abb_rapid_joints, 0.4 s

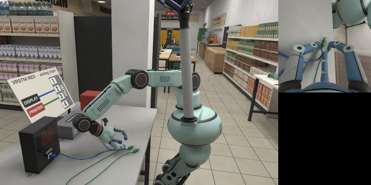R joints -59 72 49 0 107 -112, 190 425 49, -47 -65 -60, -88 27 40, 27, tips 0 -21 146, 19 10 147, -19 11 147. Torso joints 274. Base. Camera -285 1218 599, 42 -86 -29, -90 -44 2
MoveAbsJ [-59.3,72.4,49.3,0.1,107.1,-111.7], vmax, fine, tool0;
g_MoveTo 27.0;
Set_thumb [0.0,-21.1,146.3];
Set_index [18.8,10.4,146.7];
Set_middle [-18.9,11.0,146.8];
Set_torso [274.1];
Set_base [0.0,0.0,0.0];

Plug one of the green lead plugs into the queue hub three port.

MoveAbsJ [-60.5,69.5,58.6,0.6,100.8,-111.2], vmax, fine, tool0;
g_MoveTo 27.2;
Set_thumb [0.0,-21.1,146.4];
Set_index [18.4,11.3,146.6];
Set_middle [-18.9,11.0,146.9];
Set_base [0.1,0.1,0.0];
